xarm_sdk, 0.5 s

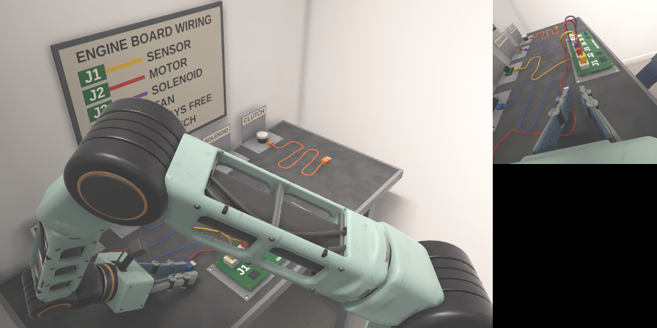R 463 -73 31, -21 -79 -57, -97 26 0, 23. Camera 68 354 694, 41 -71 -57, -87 -49 -1
arm.set_servo_cartesian([462.6, -72.5, 30.9, -179.6, -55.2, -105.2])
arm.set_gripper_position(141)

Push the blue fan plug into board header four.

arm.set_servo_cartesian([483.7, -79.6, 26.6, -179.6, -55.1, -105.2])
